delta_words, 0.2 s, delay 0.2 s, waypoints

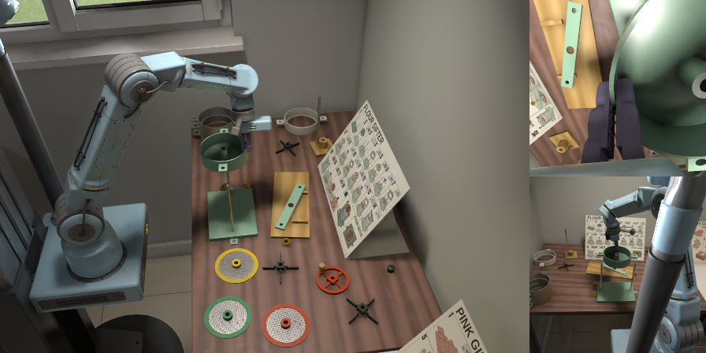R -87 889 1122, 2 97 -26, -100 1 -5, 3. Camera 1153, -2 67 75, 100 4 0

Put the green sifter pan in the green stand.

R right 2 down 10 near 5 ccw 4 close 3
